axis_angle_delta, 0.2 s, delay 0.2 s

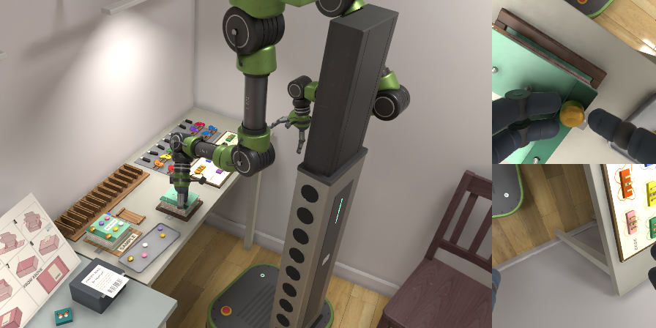R 190 -221 189, 41 0 -91, 91 0 41, 126, tips 0 -75 146, 12 74 147, -12 74 147. L 311 246 53, 0 0 -100, -64 77 0, 21, tips 0 19 129, 12 -18 131, -12 -18 131. Base. Camera -586 1140 1179, 47 -66 -59, -78 -62 8

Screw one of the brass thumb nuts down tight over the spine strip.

right position: 0.0 0.0 0.0; index: 0.0 0.0 0.0; middle: 0.0 0.0 0.0
left position: 0.0 0.0 0.0; rotation: -0.42 0.28 -0.86 0.1; gripper: 1.0; thumb: 0.0 -0.5 0.0; index: 0.0 0.5 0.0; middle: 0.0 0.5 0.0
base: 0.0 0.0 0.0
